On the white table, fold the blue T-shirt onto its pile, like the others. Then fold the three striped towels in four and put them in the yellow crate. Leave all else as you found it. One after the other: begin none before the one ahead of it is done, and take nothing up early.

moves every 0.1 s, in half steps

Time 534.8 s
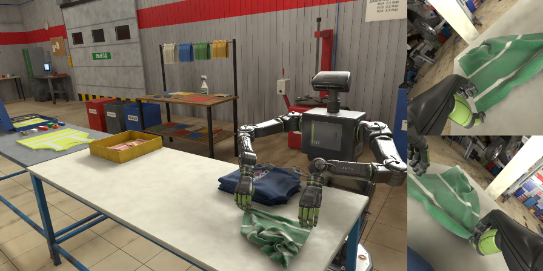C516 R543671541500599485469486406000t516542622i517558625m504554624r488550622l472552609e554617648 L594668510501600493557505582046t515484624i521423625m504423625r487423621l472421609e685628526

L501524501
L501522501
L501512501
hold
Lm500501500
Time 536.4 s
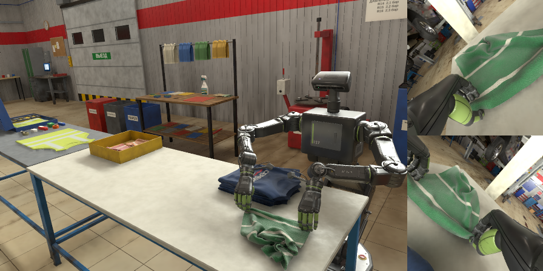C516 R543671541500599485469486406000t516542622i517558625m504554624r488550622l472552609e554617648 L593671508501600494557505582026t515477625i521436626m504436625r487437621l472436609e684630527

L500508497t500492499i500506500m500505500r500505500l500505500
L500508497t500492500i500506500m500505500r500505500l500505500
L500508497t500493500i500506500m500505500r500505500l500506500
L501508499t500494500i500506500m500505500r500505500l500506500
L501508499t500493500i500506500m500505500r500505500l501506500
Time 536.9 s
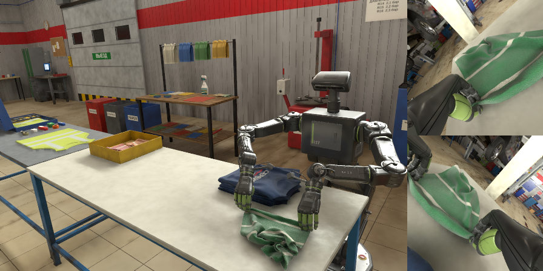C516 R543671541500599485469486406000t516542622i517558625m504554624r488550622l472552609e554617648 L592671507501600493557505582009t515467625i521444626m504444626r487445622l472445609e683630527

L501508499t500493499i500506499m500505500r500505500l501506500
L501508499t500495499i500501499m500506500r500505500
Lt500496499m500507499r500505500l500503500
Lt500494498i500503499m500502499
L503508500t502480494i500510497m501504497
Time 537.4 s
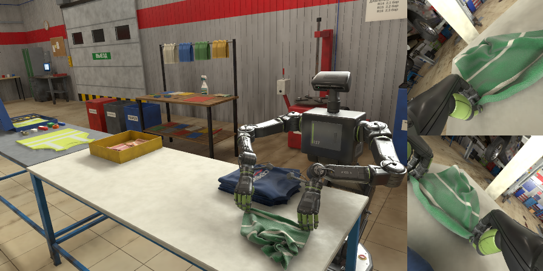C516 R543671541500599485469486406000t516542622i517558625m504554624r488550622l472552609e554617648 L591671506501600493557505582005t515467626i521447626m504448626r487453622l472451610e683630527

Lt504468487i499517494m501507496
Lt505460480i498521490m501510494
Lm501511494
Lt505461480
L503506503
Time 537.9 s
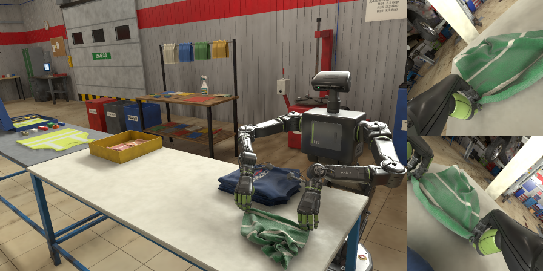C516 R543671541500599485469486406000t516542622i517558625m504554624r488550622l472552609e554617648 L591671506501600493557505582002t515464625i521448626m505447626r487453622l472451610e683630527

hold
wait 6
R501486501499504501500 L503490500499500501500e500490497
R503472500500506503500 L499474499496502504500
R503466500498508504500 L497464497495502507500
R504466502498508504500 L497460497497504508500
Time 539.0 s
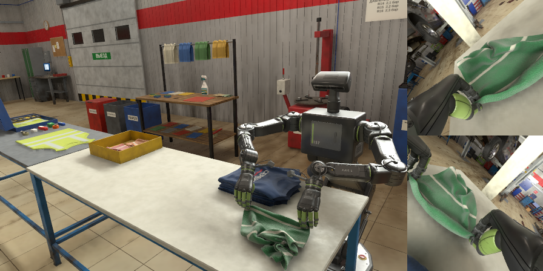C516 R543666541498599485465485407000t516542622i517558625m504554624r488550622l472552609e554615648 L591667505498600491557509582002t515464625i521448626m506447626r487454622l472451610e683627526

R503466503498508504500 L497458497494504508500
R504466502498506504500 L496458496494502508500
R503468503501508504500e500480494 L496460496495502507500
R501466501498508504500e502476496 L496460496495502507500
R500458500494508505500 L495454497492504509500
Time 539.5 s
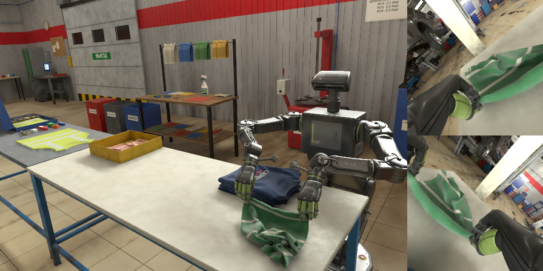C516 R543658541493598484459482410000t516542622i517558625m504554624r488550622l472552609e554609649 L589656504491599486558517579002t515464625i521448626m506447626r487454622l472451610e685624525

R499450501491508505500 L495450497491504508500
R497442500490508506500 L493442495491504508500
R496444501490508506500 L493442495491504508500
R497444500488508505500 L493444495490506509500e504478496
R499444501487508506500 L493444495490506509500
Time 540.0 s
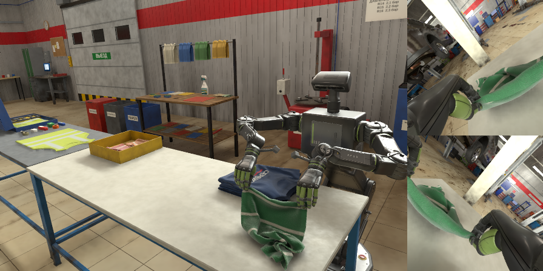C516 R542643540486596476454472416000t516542622i517558626m504554625r488550622l472552609e553604651 L587642502482596478560528575001t515463625i521447626m506446626r487454622l472451610e686619524

R499444501488508508500 L493444495490504509500
R497444500490508506500e503476500 L493444495488504508500
R496444498490508506500 L493446495490504506500
R497444500490508506500 L493444495491504508500
R498444504490506506500 L493442498491504508500
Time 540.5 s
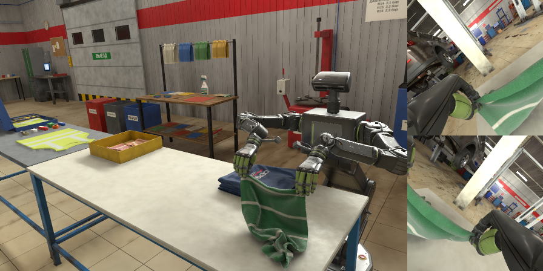C516 R540628539478592467450461423000t516542622i517558626m504554625r488550622l472552609e554599652 L584627500474592470560540569001t515463625i521447626m506446626r487454622l472451610e686615524

R500442506491506505500 L494442500493504507500
R500442506493504507500 L496442501493504507500e496476498
R501442507493504507500 L499442501493504507500e500476500
R500440506491504505500 L499442501494502508500e496474501
R500442506491504505500 L496442501494502508500
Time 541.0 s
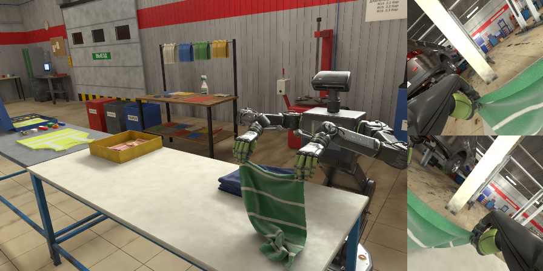C516 R540613540472588461449452429000t516542622i517559626m504554625r488550622l472552609e554594653 L583611499467588465560548564001t515463624i521447626m506446626r487454622l472451610e685608524

R500444506494506505500 L494442502493504507500
R501442507494506505500 L497442503494504505500
R502440506493504507500 L497442503493502507500
R501442504491504505500e508476500 L496442501493502507500
R500442506491504505500 L496440501493504507500
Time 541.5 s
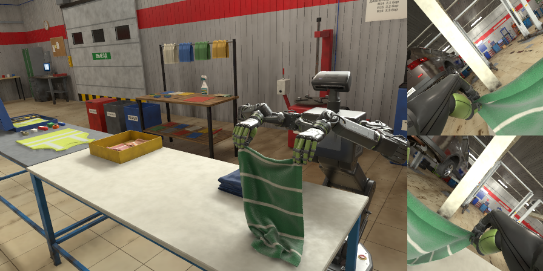C516 R539597541466583457448445435000t516543622i517559626m504555625r488550622l472552609e556588653 L581596499461583461558555559001t516463624i521447626m506446626r487454622l472451610e684603525

R500446506493504507500 L499446501494504505500
R501464504 L500466503496502504500
R501488501499502501500 L500486503
R501498501
hold
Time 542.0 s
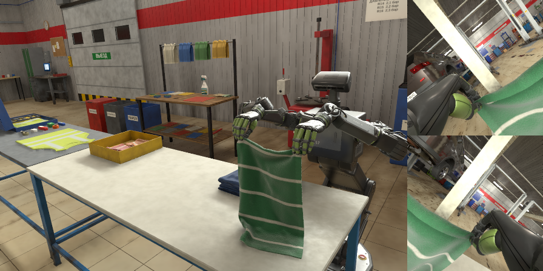C516 R539590541462581455448441438000t516543622i517559626m504555625r488550622l472552609e557585653 L580588499458581459558559557001t516463624i521447626m506446626r487454622l472451610e683600525

hold
hold
R501496504
L503498503
hold
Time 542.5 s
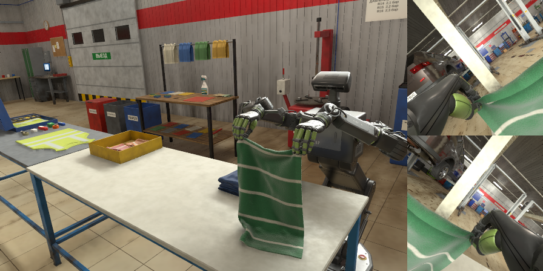C516 R539590542462581455448441438000t516543622i517559626m504555625r488550622l472552609e557585653 L580588499458581459558559556001t516463624i521447626m506446626r487454622l472451610e683600525

hold
hold
hold
R503492503e501494499 L501492501e500490500
R503480503e501480499 L501480501e500476500
R501462501e500468497 L503462503e499466501
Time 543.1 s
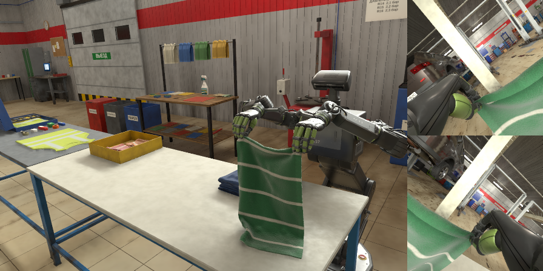C516 R539587542462581455449441438000t516543622i517559626m504555625r488550622l472552609e557583654 L580586499458581459558559556001t516463624i521447626m506446626r487454622l472451610e683598525

R501450501e502460496 L503452503e496458501
R501450501e502458496 L500450503e494456502
R501452504e500458497 L500452503e496458501
R501454504e500458497 L503452503e497456500
R500456503e500460497 L503456503e499458501
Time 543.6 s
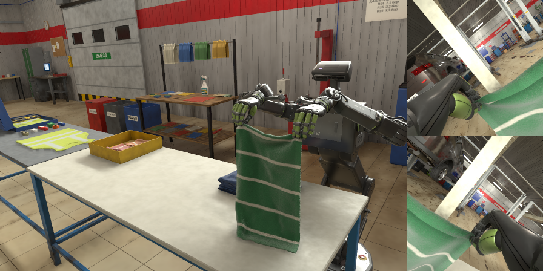C516 R539574542462581455448441438000t516543622i517559626m504555625r488550622l472552609e557571653 L580573499458581459558559557001t516463624i521447626m506446626r487454622l472451610e683586526

R501458501e500462497 L501458501e497462500
R503458503e500460497 L501458501e497460500
R503460503e500460497 L503460503e500460500
R501470501e499466499 L503470503e501468499
R501484501e499480499 L501484501e499482499
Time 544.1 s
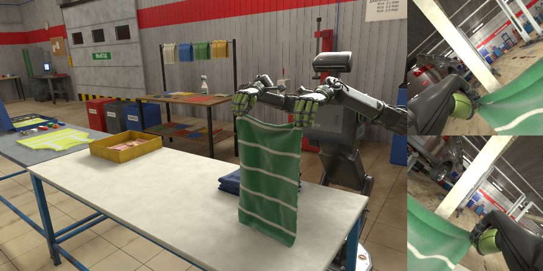C516 R539565542462581455448441438000t516543622i517559626m504555625r488550622l472552609e557561654 L580563499458581459558559556001t516463624i521447626m506446626r487454622l472451610e683575525

L501496501
hold
R503496503
hold
hold
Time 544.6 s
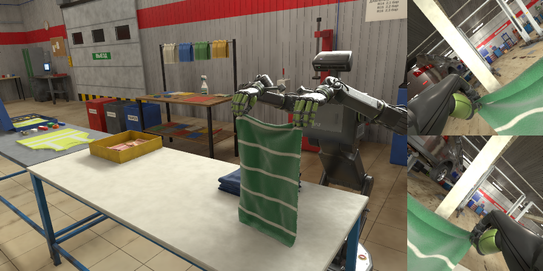C516 R539565542462581455448441438000t516543622i517559626m504555625r488550622l472552609e557560654 L580564499458581459558559557001t516463624i521447626m506446626r487454622l472451610e683575525

hold
hold
hold
hold
hold
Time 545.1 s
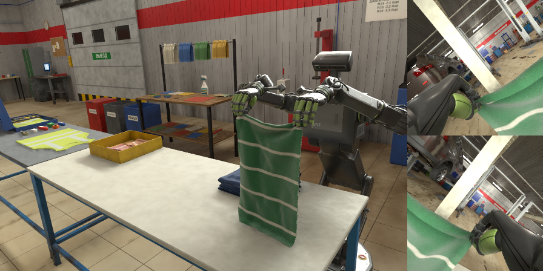C516 R539565542462581455448441438000t516543622i517559626m504555625r488550622l472552609e557560654 L580564499458581459558559557001t516463624i521447626m506446626r487454622l472451610e683575525

hold
hold
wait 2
R501494501 L501494501
R500478497499502501500 L499478496499500501500
R498462494497502503500 L495462488497500503500
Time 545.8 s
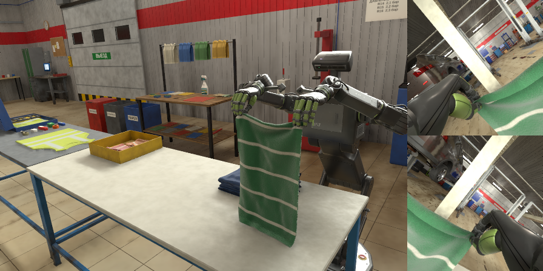C516 R538563541462581455448441438000t516543622i517559626m504555625r488550622l472552609e557559653 L580562498458581459558559556001t516463624i521447626m506446626r487454622l472451610e683574526

R496454493496502504500 L495454486496500504500
R496454490496502504500 L497452484495502507500
R496454490496504504500 L497454484495502507500
R498454491496504504500 L494454484496500504500
R498454491494502505500 L495454486496500504500
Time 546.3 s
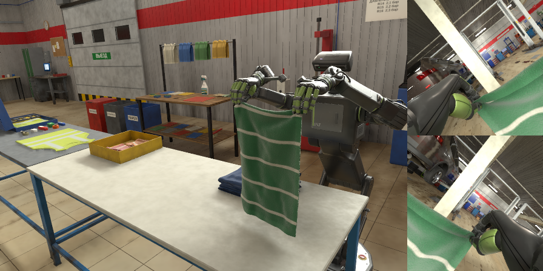C516 R537551538458578453449437442000t516543622i517559626m504555625r488550622l472552609e561555648 L578550493454577456556563554001t516462624i521447626m506446626r487454622l472451610e679569528

R496454493494502505500 L495454486496500504500
R495452491496504504500 L495454486496502504500
R496456493496504504500e521480481 L497458487496500504500
R499474496 L499472493
R501490501 L500490500499500501500
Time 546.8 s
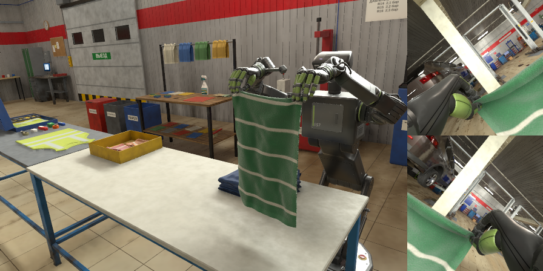C516 R535541535454574451450433445000t516543622i517559626m504555625r488550622l472552609e565551645 L577540489452575454554567552001t516462624i521447626m506446626r487454622l472451610e676564530

hold
L501498501
hold
hold
hold
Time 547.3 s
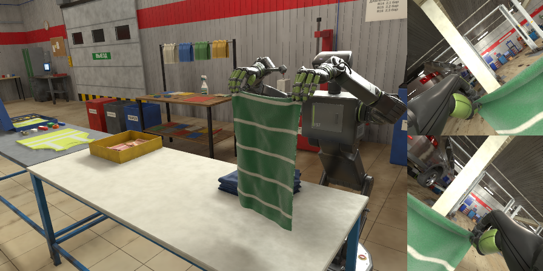C516 R535541535454574451450433445000t516543622i517559626m504555625r488550622l472552609e565551645 L576540489452574454554567551001t516462624i521447626m506446626r487454622l472451610e676564530

B500499499
B501492494
B501480486
R492498510499500499500 B501468478
B502457470
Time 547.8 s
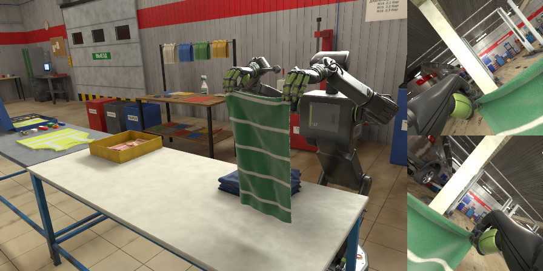C516 R527541544452574453448433447000t515543622i517559626m504555625r488550622l472552609e559551654 L566540497449574456556567550001t516462624i521446626m506446626r487454622l472451610e665564536

B502449464
B502444461
B501442460
B501444460
B501448463
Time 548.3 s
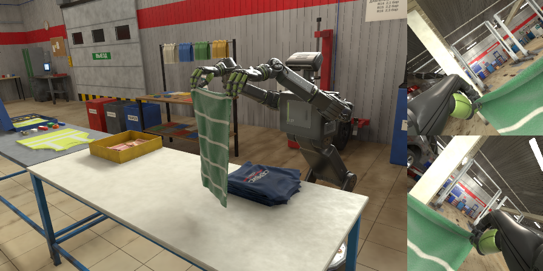C516 R490541590447575460440433456000t515543622i517559626m504555625r488550622l472552609e540551692 L522540538444575464563567540001t516462624i521446626m506446626r487454622l472451610e629564559

B502454467
B502463473
B501475481
B500486490
B502493495
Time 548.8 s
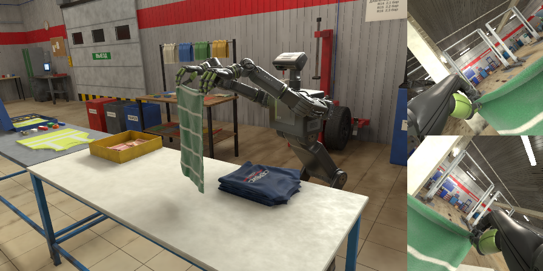C516 R473541620443574465436433461000t515543622i517559626m504555625r488550622l472552609e532551716 L500540565441575468566567534001t516462624i521446626m506446626r487454622l472451610e608565576

B506489492
B512478482
B518465472
B522455464
B525447460
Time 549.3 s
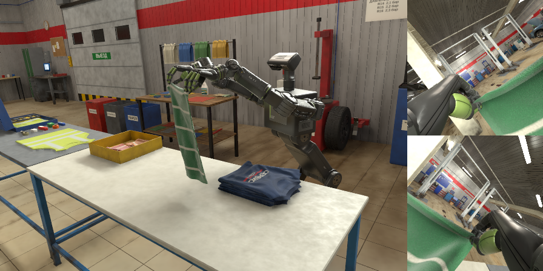C516 R455541640440574470434433466000t515543622i517559626m504555625r488550622l472552609e521551734 L478540583438574474568567529001t516462624i521446626m506446626r487454622l472451610e585564589

B526445458
B525446458
B523451461
B520458467
B516468475
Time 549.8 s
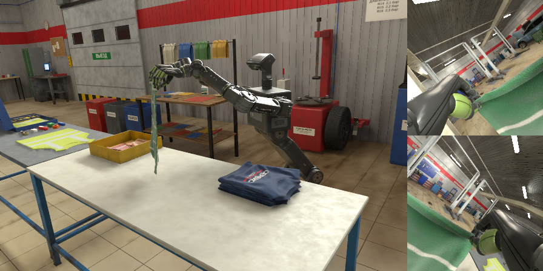C516 R428541685437574478430433476000t515543622i517559626m504555625r488550622l472552609e505550769 L442540625436574482572567519001t516462624i521446626m506446626r487454622l472451610e547564615

B511479483
B504491492
hold
hold
hold
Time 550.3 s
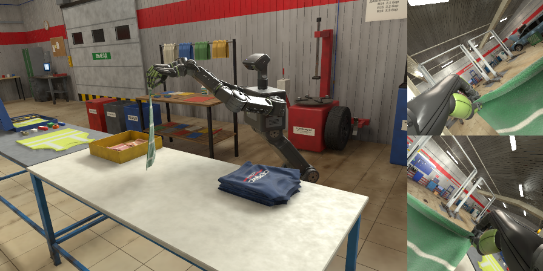C516 R422541697436574481429433478000t515543622i517559626m504555625r488550622l472552609e503550776 L434539636435574485572567517001t516462624i521446626m506446626r487454622l472451610e540564621

hold
hold
hold
hold
hold
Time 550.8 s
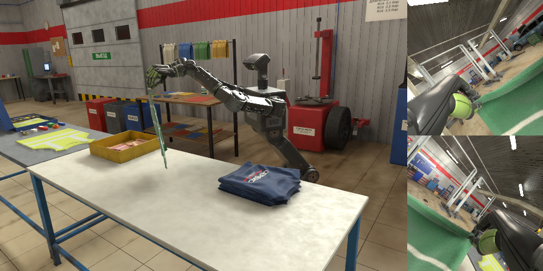C516 R420541698436575481429433479000t515543622i517559626m504555625r488550622l472552609e503551777 L433540638435575485573567516001t516462624i521446626m506446626r487454622l472451610e539564622

hold
L504498501
hold
hold
hold
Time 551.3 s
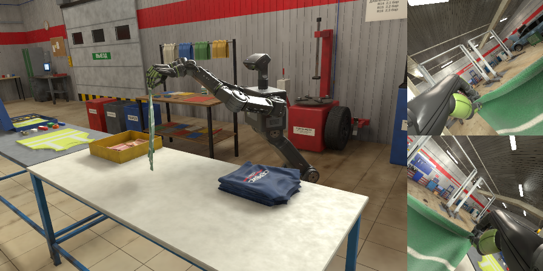C516 R421541698436574481429433479000t515543622i517559626m504555625r488550622l472552609e503551777 L433540637435574485573567517001t516462624i521446626m506446626r487454622l472451610e539564622

hold
R504498501
hold
hold
hold
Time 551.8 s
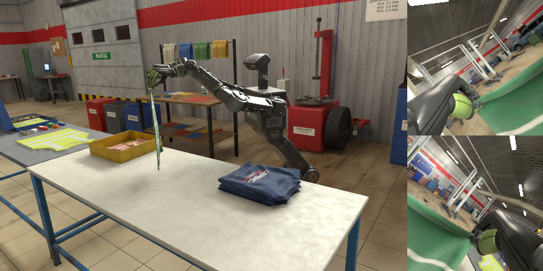C516 R421541698436574481429433479000t515543622i517559626m504555625r488550622l472552609e503551777 L433540637435574485573567516001t516462624i521446626m506446626r487454622l472451610e539564622

hold
hold
hold
hold
hold
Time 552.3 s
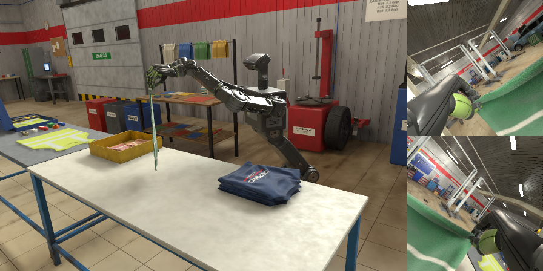C516 R421541698436574481429433479000t515543622i517559626m504555625r488550622l472552609e503551777 L433540637435574485573567517001t516462624i521446626m506446626r487454622l472451610e539564622

hold
hold
hold
hold
hold
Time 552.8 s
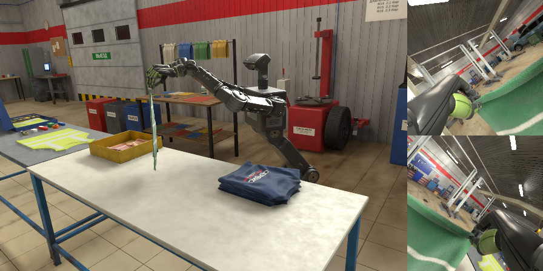C516 R421541698436574481429433479000t515543622i517559626m504555625r488550622l472552609e503551777 L433540637435574485573567517001t516462624i521446626m506446626r487454622l472451610e539564622

hold
hold
hold
hold
hold
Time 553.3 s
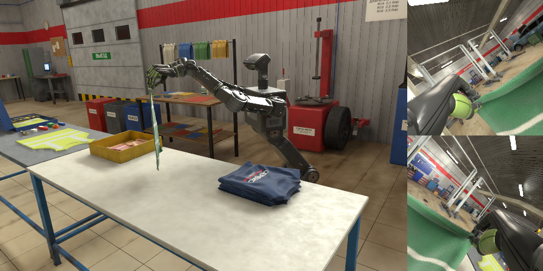C516 R421541698436574481429433479000t515543622i517559626m504555625r488550622l472552609e503551777 L433540637435574485573567517001t516462624i521446626m506446626r487454622l472451610e539564622

hold
hold
hold
hold
hold
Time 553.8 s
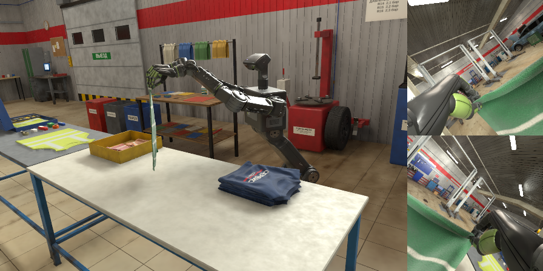C516 R421541698436574481429433479000t515543622i517559626m504555625r488550622l472552609e503551777 L433540637435574485573567517001t516462624i521446626m506446626r487454622l472451610e539564622

hold
hold
hold
hold
hold
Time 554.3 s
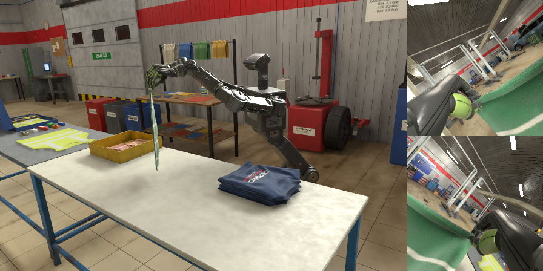C516 R421541698436574481429433479000t515543622i517559626m504555625r488550622l472552609e503551777 L433540637435574485573567517001t516462624i521446626m506446626r487454622l472451610e539564622

hold
hold
hold
hold
hold
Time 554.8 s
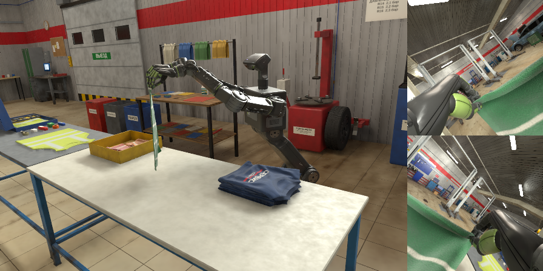C516 R421541698436574481429433479000t515543622i517559626m504555625r488550622l472552609e503551777 L433540637435574485573567517001t516462624i521446626m506446626r487454622l472451610e539564622

hold
hold
hold
hold
hold
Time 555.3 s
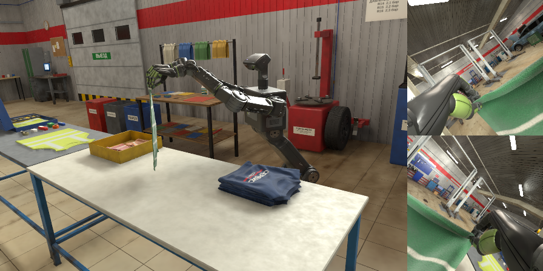C516 R421541698436574481429433479000t515543622i517559626m504555625r488550622l472552609e503551777 L433540637435574485573567517001t516462624i521446626m506446626r487454622l472451610e539564622

hold
hold
hold
hold
hold
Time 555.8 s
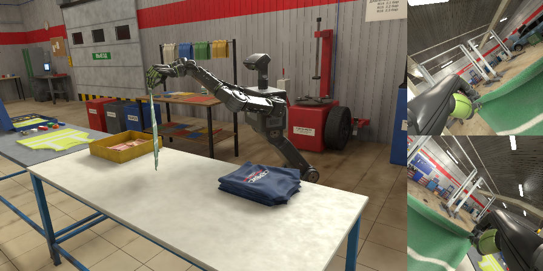C516 R421541698436574481429433479000t515543622i517559626m504555625r488550622l472552609e503551777 L433540637435574485573567517001t516462624i521446626m506446626r487454622l472451610e539564622

hold
hold
hold
hold
hold
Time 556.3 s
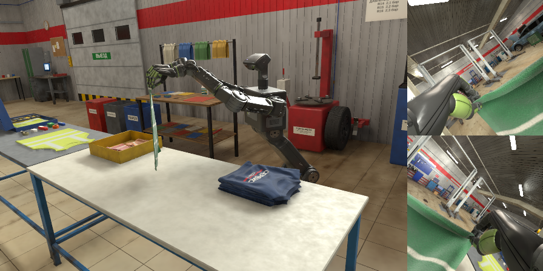C516 R421541698436574481429433479000t515543622i517559626m504555625r488550622l472552609e503551777 L433540637435574485573567517001t516462624i521446626m506446626r487454622l472451610e539564622

hold
hold
hold
hold
hold
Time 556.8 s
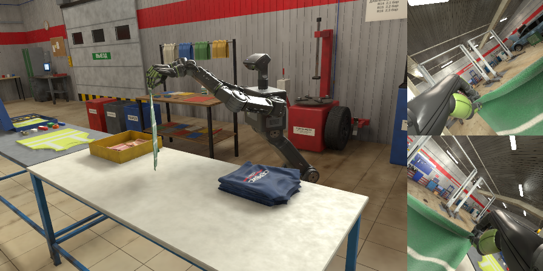C516 R421541698436574481429433479000t515543622i517559626m504555625r488550622l472552609e503551777 L433540637435574485573567517001t516462624i521446626m506446626r487454622l472451610e539564622

hold
hold
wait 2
R495520503501500498500 L496520501501500498500
R487542502501500496500 L489542501501500496500
R483554501502500494500 L483554501500500494500
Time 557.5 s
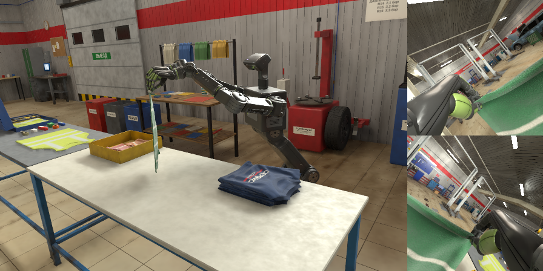C516 R420546698437575481428434478000t515543622i517559626m504555625r488550622l472552609e502553777 L432545637436575486574566517001t516462624i521446626m506446626r487454622l472451610e539567621

R483552501502500494500 L483552501500500494500
R485550502502500494500 L487550502502500494500
R491548503502500494500 L493548502502500494500
R505540504502500494500e496512507 L507540504502500494500
R521534507502500492500 L521534507502500492500
